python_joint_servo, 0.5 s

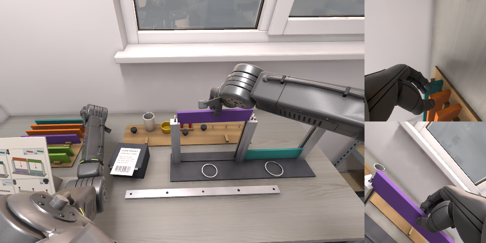R joints 104 -1 -99 82 65 -54 57, 541 187 266, 16 7 -99, 77 61 16, 4, tips 13 29 104, 20 46 105, 7 45 105, -8 36 47, -18 35 43. L joints 18 29 39 73 -25 -58 -21, 394 736 67, -41 62 -67, -83 -56 -1, 18, tips 12 -24 104, 20 -54 106, 5 -55 105, -8 -34 55, -18 -33 50. Torso joints 676. Base. Head 32 41. Camera 125 47 604, 63 40 -66, 53 -85 0
right.servo_j([1.808, -0.013, -1.724, 1.433, 1.134, -0.941, 1.002])
right.gripper.move(0.004)
right.move_thumb(0.013, 0.029, 0.104)
right.move_index(0.020, 0.046, 0.105)
right.move_middle(0.007, 0.045, 0.105)
right.move_ring(-0.008, 0.036, 0.047)
right.move_little(-0.018, 0.035, 0.043)
left.servo_j([0.321, 0.509, 0.678, 1.268, -0.432, -1.007, -0.362])
left.gripper.move(0.018)
left.move_thumb(0.012, -0.024, 0.104)
left.move_index(0.020, -0.054, 0.106)
left.move_middle(0.005, -0.055, 0.105)
left.move_ring(-0.008, -0.034, 0.055)
left.move_little(-0.018, -0.033, 0.050)
torso.move(0.676)
base.move(0.000, 0.000, 0.000)
head.move(0.560, 0.723)

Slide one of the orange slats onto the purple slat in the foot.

right.servo_j([1.749, -0.075, -1.651, 1.247, 1.305, -1.028, 0.780])
right.gripper.move(0.000)
right.move_thumb(0.012, 0.047, 0.097)
right.move_index(0.019, 0.040, 0.103)
right.move_middle(0.005, 0.035, 0.099)
left.move_middle(0.005, -0.054, 0.105)
left.move_little(-0.017, -0.033, 0.049)
